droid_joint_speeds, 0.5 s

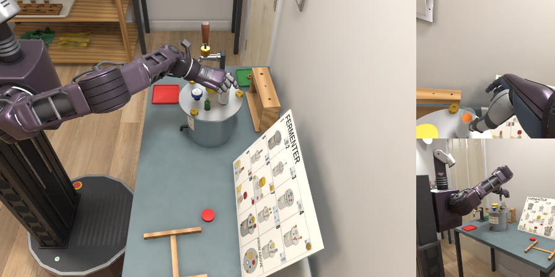R joints 118 12 -119 93 -127 62 -49, 623 47 1023, 42 31 -85, 87 -42 27, 43, tips 13 2 105, 13 78 106, 5 37 62, -8 34 55, -18 32 50. Torso joints 584. Base. Camera 557 -760 1722, 1 65 -76, 100 -1 1

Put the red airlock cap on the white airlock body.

[-0.06, 0.63, -0.22, 0.35, -0.20, -0.45, -0.30, 0.57, 0.000, 0.003, 0.000, 0.000, -0.009, 0.001, 0.000, -0.002, 0.000, 0.000, 0.000, 0.002, 0.000, 0.002, 0.000, -0.002, 0.000, 0.000, 0.000]
